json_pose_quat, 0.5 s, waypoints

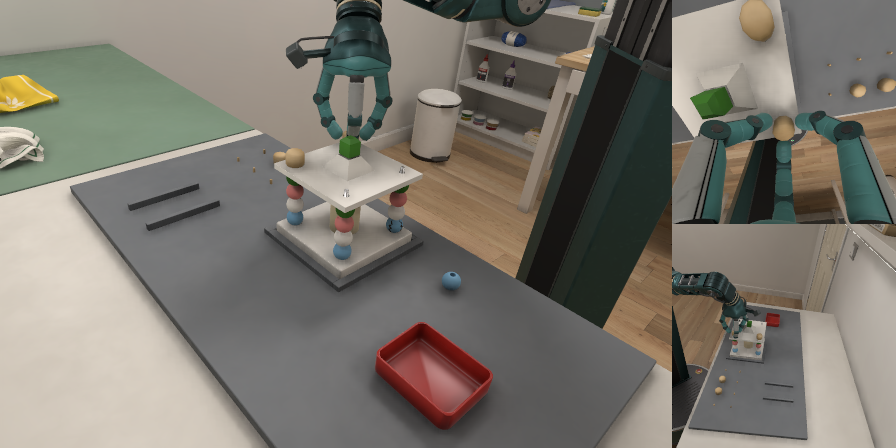R 399 182 155, 0 0 -100, 2 -100 0, 31, tips 0 -24 152, 20 12 152, -20 12 152. Base. Camera 425 835 429, -1 -83 -56, -100 -2 5
{"arm": {"position": [0.399, 0.182, 0.155], "rotation": [0.002, 1.000, 0.009, -0.002], "gripper": 0.031, "thumb": [0.000, -0.024, 0.152], "index": [0.020, 0.012, 0.152], "middle": [-0.020, 0.012, 0.152]}, "base": [0.000, 0.000, 0.000]}

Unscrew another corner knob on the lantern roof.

{"arm": {"position": [0.399, 0.183, 0.155], "rotation": [-0.002, 0.909, -0.417, 0.002], "gripper": 0.022, "thumb": [0.000, -0.021, 0.152], "index": [0.015, 0.009, 0.152], "middle": [-0.015, 0.009, 0.152]}}
